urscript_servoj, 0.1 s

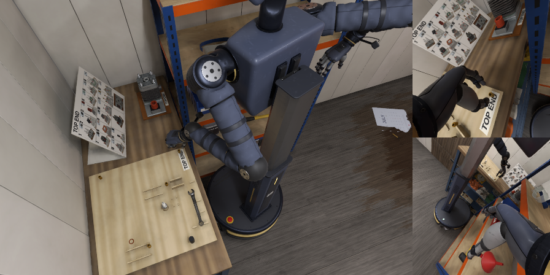R joints 72 143 -118 115 123 -70 -132, 17 -466 242, 0 0 -100, 13 99 0, 96, tips 15 -12 123, 21 106 124, 4 106 125, -13 107 122, -28 104 102. L joints -53 0 10 131 -10 -44 31, 210 311 79, 0 0 -100, -87 -50 0, 31, tips 15 -23 124, 24 -69 125, 6 -70 125, -10 -40 66, -21 -39 60. Torso joints 932. Base. Camera -428 561 1135, 46 -30 -83, -59 -81 -4
servoj([1.2592, 2.4950, -2.0594, 2.0136, 2.1539, -1.2169, -2.3017]) # right
rq_move(0) # right
set_thumb([0.015, -0.012, 0.123]) # right
set_index([0.021, 0.106, 0.124]) # right
set_middle([0.004, 0.106, 0.125]) # right
set_ring([-0.013, 0.107, 0.122]) # right
set_little([-0.028, 0.104, 0.102]) # right
servoj([-0.9329, -0.0068, 0.1821, 2.2781, -0.1772, -0.7686, 0.5458]) # left
rq_move(171) # left
set_thumb([0.015, -0.023, 0.124]) # left
set_index([0.024, -0.069, 0.125]) # left
set_middle([0.006, -0.070, 0.125]) # left
set_ring([-0.010, -0.040, 0.066]) # left
set_little([-0.021, -0.039, 0.060]) # left
set_torso([0.932])
set_base([0.000, 0.000, 0.0000])

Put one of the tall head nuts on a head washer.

rq_move(205) # left
set_thumb([0.015, -0.028, 0.123]) # left
set_index([0.024, -0.067, 0.125]) # left
set_middle([0.006, -0.067, 0.124]) # left
set_ring([-0.011, -0.040, 0.066]) # left
set_little([-0.020, -0.039, 0.060]) # left
set_base([0.000, 0.000, 0.0004])
